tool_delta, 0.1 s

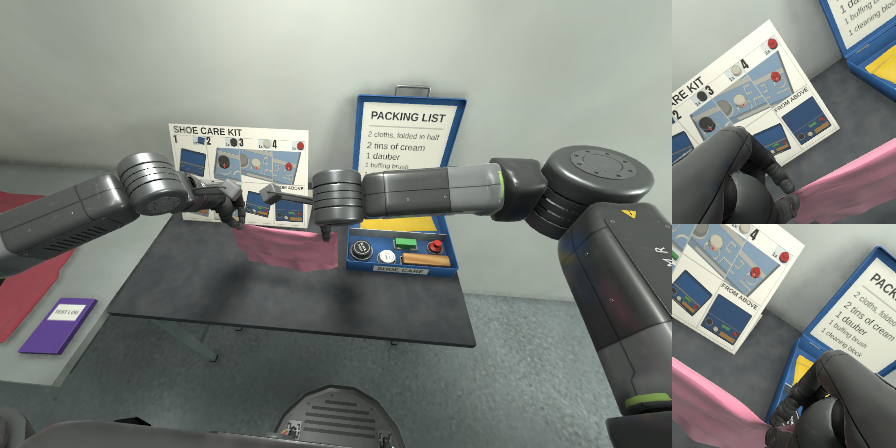R -16 429 361, -8 100 1, 10 0 99, 1, tips 14 28 124, 18 42 122, 7 45 63, -10 43 56, -22 42 51. L -216 428 383, 10 100 -1, -11 0 -99, 0, tips 16 -38 123, 17 -53 124, 7 -45 62, -10 -42 56, -22 -42 51. Base. Head 5 48. Camera 632, 1 75 66, 100 -1 0

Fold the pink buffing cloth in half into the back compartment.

R493504500500501500499t501514497i501494498m500500500r500500500l501499500 L507496500500499500500t500493498i501506497m500500501r500500500l501500500 B517455501
